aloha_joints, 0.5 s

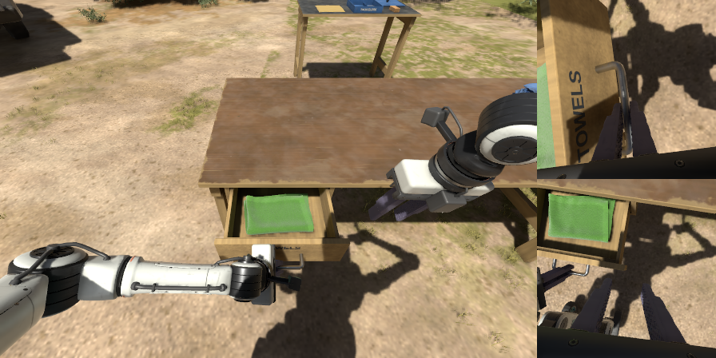R joints 78 67 -79 128 79 -83 59, 406 -248 963, 21 9 -97, 3 -100 -8, 46. L joints 45 20 -99 97 16 -58 5, 394 -28 693, 41 -29 -87, -90 -1 -43, 12. Torso joints 399. Base. Head 0 49. Camera 147 1 1365, 66 0 -75, 0 -100 0
[0.786, 0.351, -1.723, 1.688, 0.276, -1.014, 0.086, 0.09, 1.364, 1.175, -1.371, 2.228, 1.377, -1.443, 1.028, 0.36, 0.399, 0.000, 0.000, 0.000, 0.002, 0.850]

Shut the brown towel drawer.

[0.848, 0.308, -1.690, 1.521, 0.390, -0.905, -0.018, 0.06, 1.364, 1.174, -1.372, 2.223, 1.378, -1.442, 1.025, 0.36, 0.399, 0.000, 0.000, 0.000, 0.002, 0.850]
